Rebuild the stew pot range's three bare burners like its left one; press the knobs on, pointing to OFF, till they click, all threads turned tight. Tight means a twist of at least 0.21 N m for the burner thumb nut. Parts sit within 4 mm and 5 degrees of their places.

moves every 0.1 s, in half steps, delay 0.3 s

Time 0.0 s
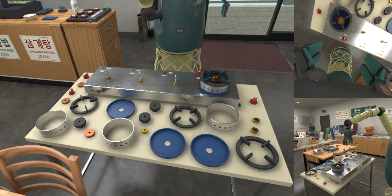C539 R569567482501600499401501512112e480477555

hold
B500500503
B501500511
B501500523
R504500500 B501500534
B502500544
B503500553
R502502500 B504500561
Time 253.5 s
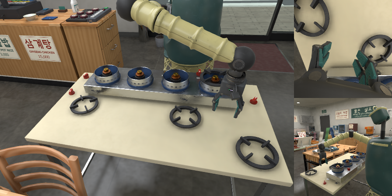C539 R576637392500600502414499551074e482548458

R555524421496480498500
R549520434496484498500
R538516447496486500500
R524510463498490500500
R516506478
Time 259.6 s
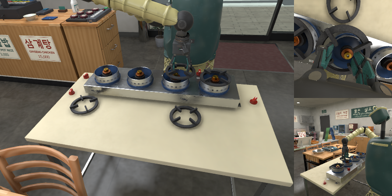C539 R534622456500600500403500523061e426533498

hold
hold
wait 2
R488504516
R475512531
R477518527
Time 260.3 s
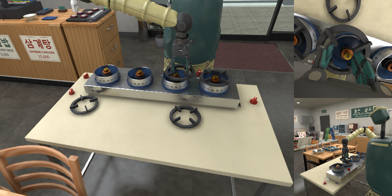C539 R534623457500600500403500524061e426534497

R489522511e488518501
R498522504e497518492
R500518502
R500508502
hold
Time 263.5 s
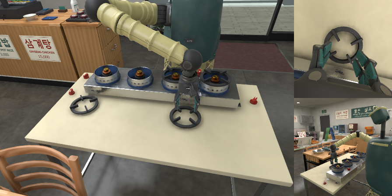C539 R536646413500600500403500524073e442550475

hold
R500522500
R500544498e503524490
R500550498e505528487
R500544500e505522489
R502534502e505518491
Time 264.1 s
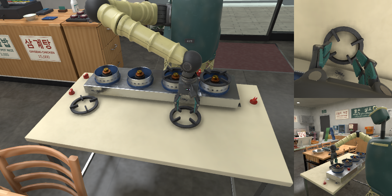C539 R536648413500600500403501523073e442551475

R502526502e503516494
R500514500
hold
R500500502
R500500502500498500460
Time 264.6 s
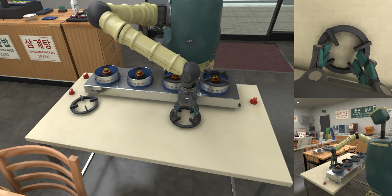C539 R536659413500600500403500524073e443557472

R500500500500498500460
R500500500500500500460
R502500500500500500460
R502500500500500500490
R502500500500500500490
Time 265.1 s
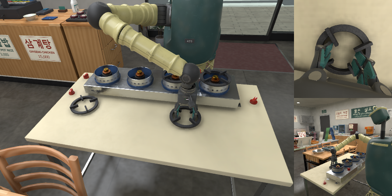C539 R536660413500600500403500523061e443558472

R500500500500500500490
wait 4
R502472500
R500442500e495470513
R498410502e490458521
R495392507e487450528
R491384509e486446532
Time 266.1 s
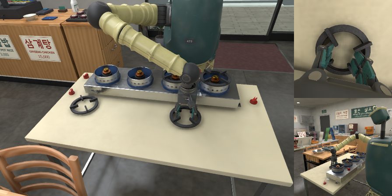C539 R536658413500600500403500523060e443556473

R486388516e482450534
R473400527e471454544
R460412541e460460553
R446442557e447476561
R437474568e437490566
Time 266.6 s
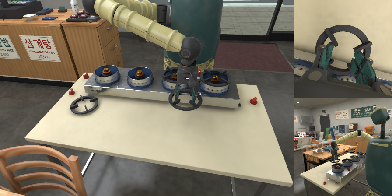C539 R534631415500600500403500523060e439544480

R430492575e430500573
R424496577e429506579
R425498581502502502500e427512583
R425498581e429516587
R427498579e434518590
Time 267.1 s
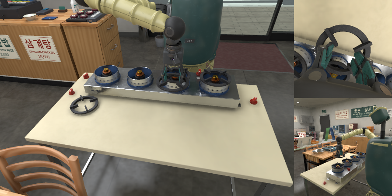C539 R519619431501600499403501523060e423538498

R427498579e436522594
R428498575e441526595
R434500570e446530593
R446502559
R459506545
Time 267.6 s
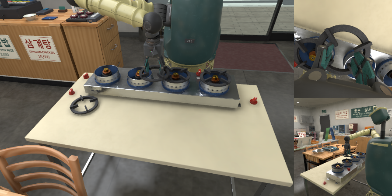C539 R499619453500600499403500523060e404543523

R475512529
R488512516
R497506506
hold
hold
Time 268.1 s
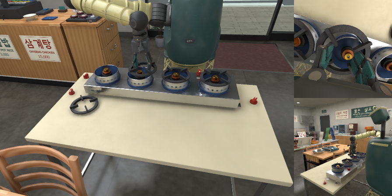C539 R486622467500600500403500524060e393550542

hold
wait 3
R488506516
R475514531
R479520527
R491522513e491522511
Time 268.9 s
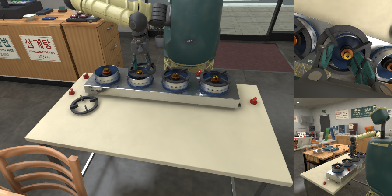C539 R485623468500600500403500524060e393551543

R500522502
R502516500502500500500
R502508502
hold
hold
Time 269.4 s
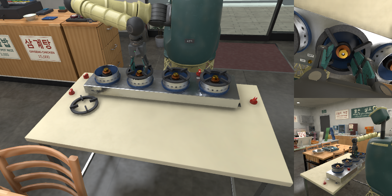C539 R481630473500600500403500524060e390557548

hold
R500502500502500500512
hold
hold
hold
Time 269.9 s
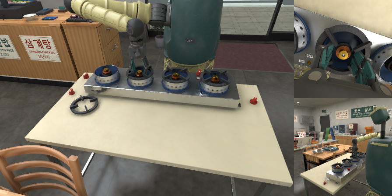C539 R481631473500600500403500524061e390557548

hold
hold
R502482500
R502464500
R502454500
R500454500
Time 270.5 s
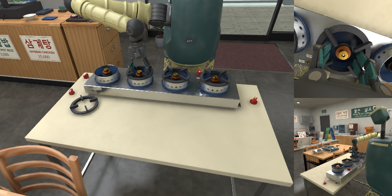C539 R481631473500600501403500524073e390557548

R500464500
R502478500
R502490500
hold
hold
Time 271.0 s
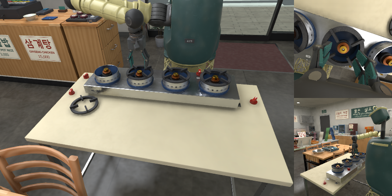C539 R481620473500600501403500524073e390553550

B498500495
B491500482
R500498504 B482501465
B475501451
R501496506 B470502444
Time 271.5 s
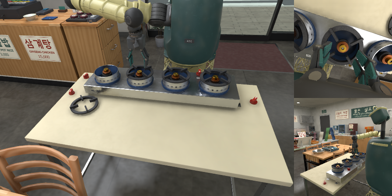C539 R480620474500600501403500525073e391552552

B470502442
R500498502 B474501450
B480501463
R501502494 B488500479
hold
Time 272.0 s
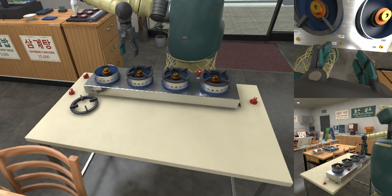C539 R465619509501600500410500543073e392552599

R503502494
hold
hold
hold
hold
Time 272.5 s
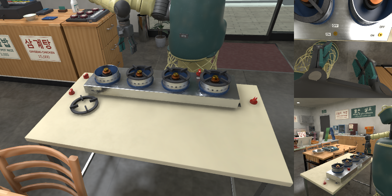C539 R463619518501600501412500548073e396552616

R493488489
R481478476500498500500
R464486452500496500500
R446500430500494500500e500496466
R436510417500494500500e499502456
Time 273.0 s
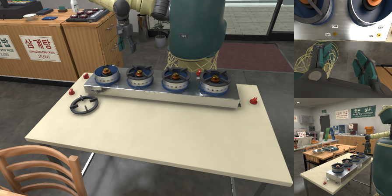C539 R461617517501600501412500548073e396552616

R434514415498494500500e501502454
R436516417498494502500e502500449
R436518419498494502500e504502447
R434520417498494502500e504504447
R434520417498494502500e505504443
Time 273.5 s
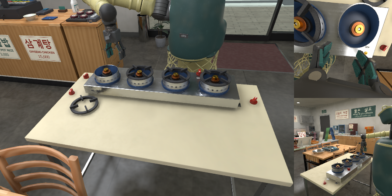C539 R445619497501600501410501543073e396551606

R436518417498492502500e507504441
R436520417498494502500e507508443
R436520417496494502500e509510441
R436522417498494502500e513512434
R436528419498494500500e514516432
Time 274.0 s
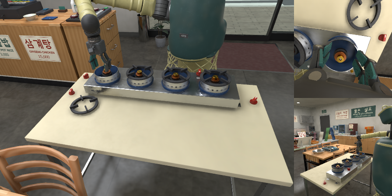C539 R427624474501600501407500537073e397552590

R438534421498494502500e514520434
R444544430496494502500e513526438
R455554441496494502500e512528446
R469558459498496502500e508532461
R483552476498498502500
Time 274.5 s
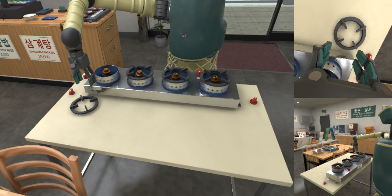C539 R409632453501600501405500532073e401556571

R493538491
R498524498
R502512498
hold
hold
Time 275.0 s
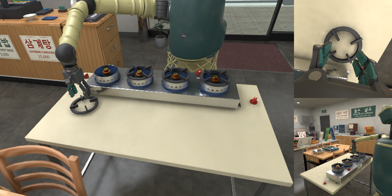C539 R402645445500600501404500529073e403563561

hold
hold
R500498500
hold
R500498502
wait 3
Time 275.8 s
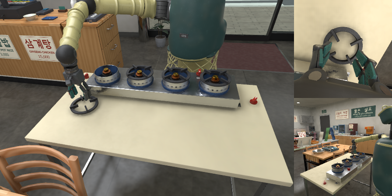C539 R402646445500600500404500529073e403563561

R502522502
R502544502e498520496
R502552500e498524496
R500546500e498524496
R500536502
R502528502
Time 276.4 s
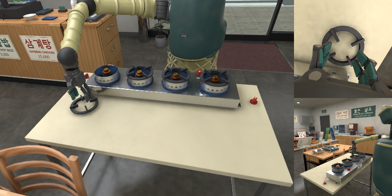C539 R402651445500600500404500529073e402565561

R502514500
hold
hold
R502498500500500500460
R502500500500500500460
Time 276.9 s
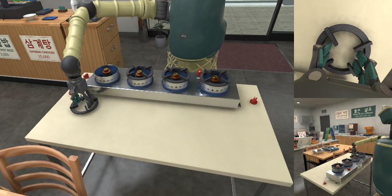C539 R402660445500600500404500529073e402569560

R500500500500500500460
R500500500500500500490
R500500500500500500490
R500500500500500500490
hold
hold
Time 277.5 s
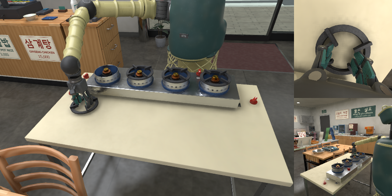C539 R402660445500600500404500529061e402569560

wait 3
R502474500
R502444502
R505410506e498466518
R509392509500498500500e499462522
R514390517e499454528
R521398526500498500500e498454534
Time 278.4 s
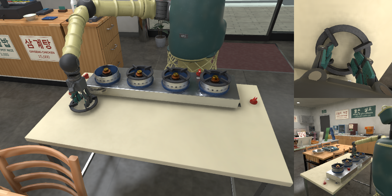C539 R402655445500600500404500529061e402567561

R531408543e493460547
R543422555500498500500e490468553
R550446569502496500500
R555468576502496500500
R557484576e485494564
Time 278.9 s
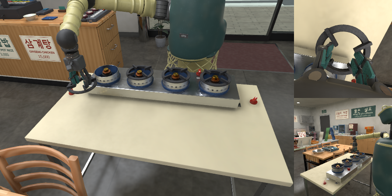C539 R407629452500600500404500528060e401555570

R555490574502498498500e487502558
R546498563502496498500e489504548
R538500550
R526504533
R514506518
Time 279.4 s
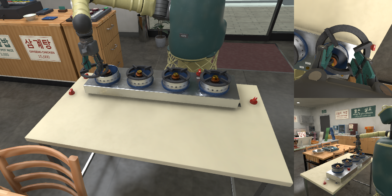C539 R422621471500600500403500525060e398552588

R507504507
hold
hold
hold
hold
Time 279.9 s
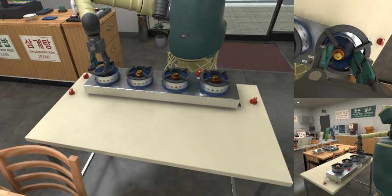C539 R428623479500600500403500524060e397552594

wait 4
R504496500
hold
hold
hold
R516504518
R528512533
R524518529e494514517
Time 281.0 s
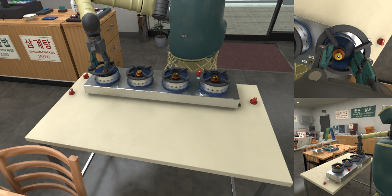C539 R428623479500600500403500524060e397552594

R512522515
R504524504
R502518500
R502506502
hold
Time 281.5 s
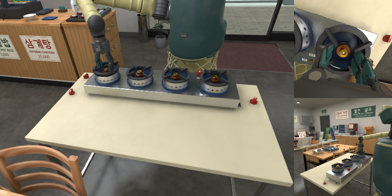C539 R432628484500600500403500524060e395554597

hold
hold
R502502500502500500512
hold
hold
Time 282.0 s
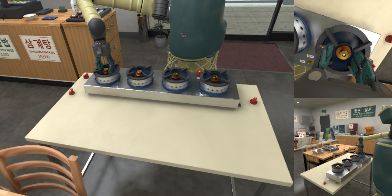C539 R432631485500600500403500524060e395555597

hold
hold
hold
R500476500
R496454498500500500460
R479450494498496500460
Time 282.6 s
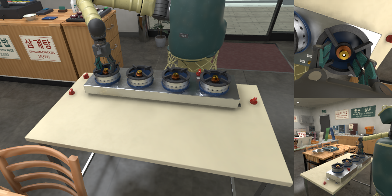C539 R432631485500600501403500524073e395555596

R455458491500492500460e499498512
R426476486500490500470e497508508
R405492483500488500500e496512504
R399502481500488502500e496514500
R399508481500488502500e496516498
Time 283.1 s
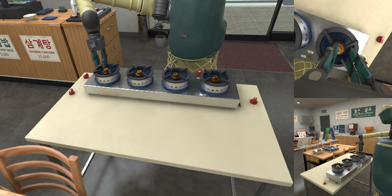C539 R425621483500600500402500520027e396553598

R399512481500486502500
R399520481498486502500
R403532483498486502500
R412546484498488502500e496526482
R428560486498490502500e496530480
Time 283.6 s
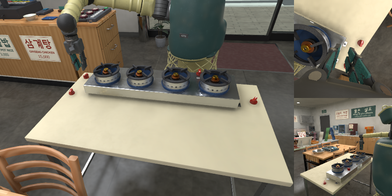C539 R397622479501600501400501507025e395556598

R447568490500490502500e496530482
R469564494498492502500
R485556496498496502500
R496540498
R500524500500498500500
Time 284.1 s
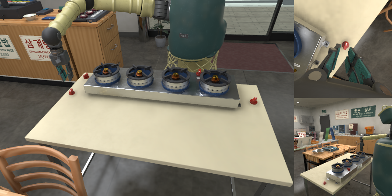C539 R376637476501600501400501497025e394563593

R502512500
R502502500
hold
hold
hold
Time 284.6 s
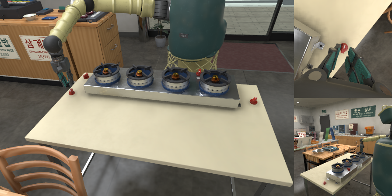C539 R375646475500600500400501495025e394566591

R500522502
R498542502500502502500e498518496
R498548500e498522496
R500542500498502500500e498516498
R502534502e498514498
R502526500
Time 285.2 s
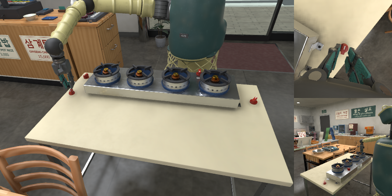C539 R375650476500600501400500496025e393568591

hold
R502504500
R502498500500500500475
hold
hold
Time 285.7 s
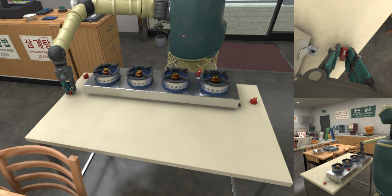C539 R375659476500600500400500497025e393571590

hold
hold
hold
R502472502
R504440502
R512412503500502500500e502472516
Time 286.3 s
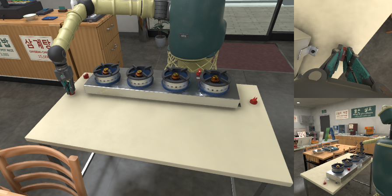C539 R375659476500600500400500497012e393571590

R521398504500504500500e502470520
R535398508502506500500e504464520
R550406514502506500500e505464522
R567416518502506500500e505466524
R581430523502508500500e503474528
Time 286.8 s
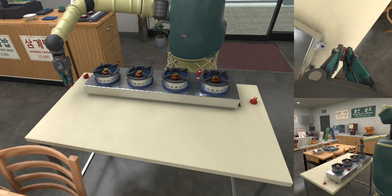C539 R377642476500600499400500498012e393565594

R592450526502508500500
R600466527502508498500
R604478530502508498500
R606484530502508498500e502490514
R606488530502508498500e501494510
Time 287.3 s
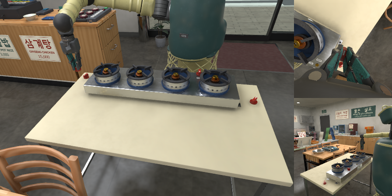C539 R396621481499600499400499505012e394557601

R606490530502508498500e503490506
R608490530500510498500e504486502
R608492530500510498500e504484500
R608500530502508498500e505484489
R604510530502508498500e506486483
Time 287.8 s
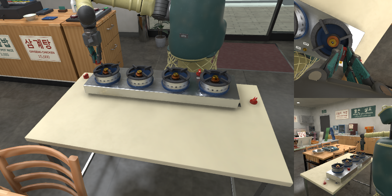C539 R424617489499600500401499513012e395553605

R594528527502508498500e504492479
R581544523500506498500e503500473
R556554516500504498500e501508476
R531556508500504498500e498514482
R515544504e497514490
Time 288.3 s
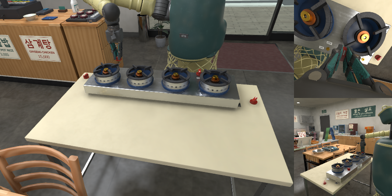C539 R452618497499600500402499521012e397549602

R506528503e498510496
R502512502500500500500e500506496
R502502500
hold
hold
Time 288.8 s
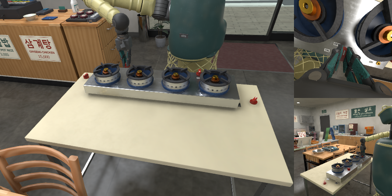C539 R461631499500600500403500524012e396552598

hold
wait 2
R519504512
R537508524
R539514524502500502500
R528520517
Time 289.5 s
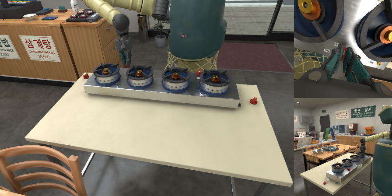C539 R461631499500600500403500524012e396552597

R515526508e497514492
R505526506
R500524502
R502522500
R502524500
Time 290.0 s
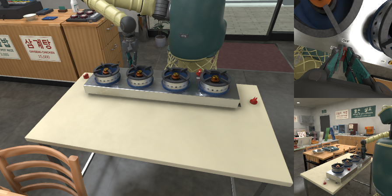C539 R469637504499600501403499524012e397552595

R500522500
R502520502
hold
hold
hold
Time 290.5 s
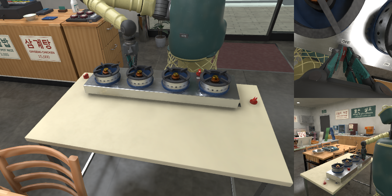C539 R469640504499600500403499524012e396554594

hold
R502506500
R502496500
R502492500
hold
hold
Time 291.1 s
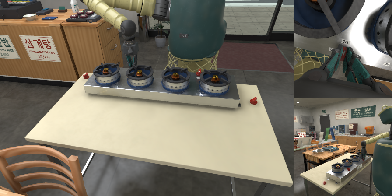C539 R469640504499600500403499524012e396554594

R502492500500500500512
hold
hold
hold
hold
hold
